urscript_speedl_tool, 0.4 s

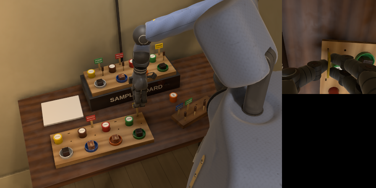R -61 1184 1271, -11 99 -8, 31 -4 -95, 0, tips 0 -12 176, 15 10 178, -15 10 178. Base. Camera 1298, -2 66 75, 100 4 0

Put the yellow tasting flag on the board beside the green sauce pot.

speedl(in_tool([0.003, 0.000, 0.024, 0.00, 0.00, 0.00]), a=5)
rq_move(255)
set_thumb([0.000, 0.000, 0.000])
set_index([0.000, 0.000, 0.000])
set_middle([0.000, 0.000, 0.000])
set_base([0.000, 0.000, 0.000])
